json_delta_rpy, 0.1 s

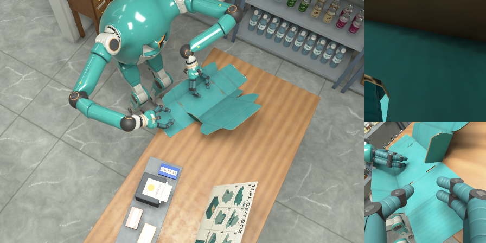R 546 -211 76, 17 88 -45, 84 -37 -40, 33, tips 0 -26 145, 12 25 146, -12 24 147. L 513 40 22, 64 0 -77, -11 99 -9, 60, tips 0 39 145, 12 -38 146, -12 -38 147. Base. Camera 1151 -694 1572, -32 31 -89, 63 78 4

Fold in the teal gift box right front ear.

{"right": {"position": {"x": -1.6, "y": -1.3, "z": -0.7}, "rotation": {"roll": 0.0, "pitch": -0.4, "yaw": 0.4}}, "left": {"grip": 0.49}}
